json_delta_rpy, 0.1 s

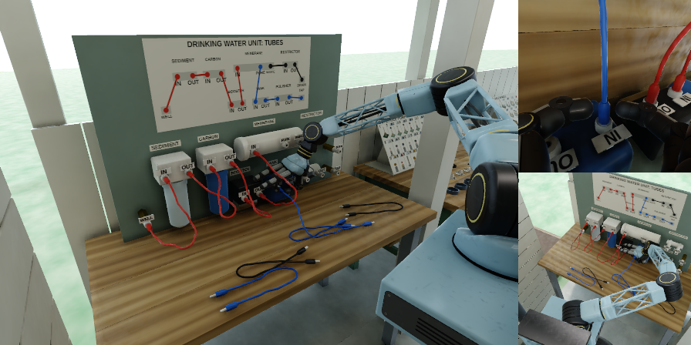R 788 -129 80, 23 46 -86, 15 85 50, 26, tips 0 -26 158, 30 124 158, 0 24 160, -30 125 157. Base. Camera 8 627 636, 71 -58 -39, -64 -76 -3

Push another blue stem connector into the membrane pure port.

{"arm": {"position": {"x": -10.6, "y": -3.6, "z": 8.0}, "rotation": {"roll": -0.5, "pitch": 0.1, "yaw": -0.5}}}
